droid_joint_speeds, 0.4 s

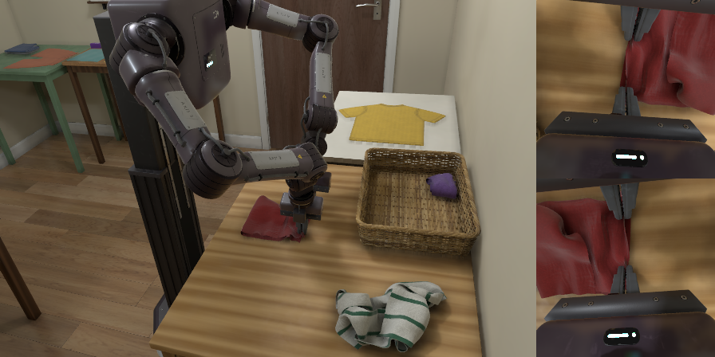R joints 49 32 -89 89 -61 -25 44, 367 -70 15, -6 16 -98, 100 5 -5, 3. L joints 71 19 -121 90 -45 -12 70, 366 27 15, -5 -17 -98, -100 -4 5, 2. Torso joints 824. Base. Camera 621 -1000 820, -29 79 -54, 95 30 -8

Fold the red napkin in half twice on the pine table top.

[0.00, 0.02, 0.00, 0.05, -0.02, -0.01, 0.03, 0.95, 0.01, 0.01, -0.01, 0.05, 0.00, -0.02, 0.03, 0.96, -0.001, 0.000, 0.000, 0.000]
